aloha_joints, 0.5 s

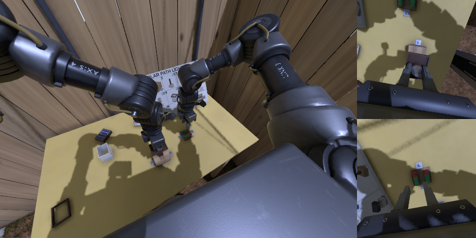R joints 106 29 -126 113 -59 2 75, 477 -229 87, 0 0 -100, -100 -10 0, 34. L joints 118 -13 -119 110 -48 15 -57, 380 -46 149, 0 0 -100, -100 -3 0, 27. Torso joints 781. Base. Camera 120 -31 622, 58 -25 -77, -40 -92 0
[2.063, -0.228, -2.076, 1.927, -0.834, 0.255, -0.990, 0.24, 1.844, 0.498, -2.202, 1.970, -1.022, 0.040, 1.310, 0.31, 0.781, 0.000, 0.000, 0.000]

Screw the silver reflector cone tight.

[2.071, -0.236, -2.090, 1.928, -0.820, 0.255, -2.075, 0.00, 1.842, 0.497, -2.202, 1.967, -1.021, 0.039, 1.308, 0.31, 0.783, 0.000, 0.000, 0.000]
